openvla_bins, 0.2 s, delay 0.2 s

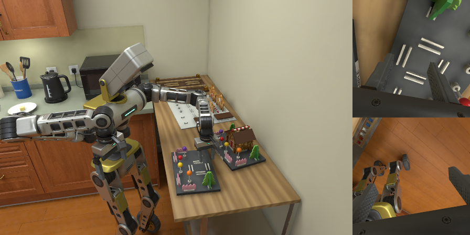R -231 178 917, 3 86 51, -49 46 -74, 110. L 152 203 1248, 7 87 49, -97 18 -18, 53. Base. Camera 914, -3 -86 -51

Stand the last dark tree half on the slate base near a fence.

128 128 128 128 128 128 255 128 107 159 125 115 115 123 128 128 128
